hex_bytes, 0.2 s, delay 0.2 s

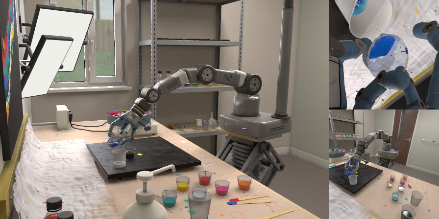R -195 340 1264, -59 75 -31, -73 -65 -18, 43, tips 0 -28 123, 50 0 123, 0 29 125, 17 0 79. Camera 487, 0 17 99, 100 0 0

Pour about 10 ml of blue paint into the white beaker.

7EB7EC7F080C7F39D1C59800800800800800800800800800800800800
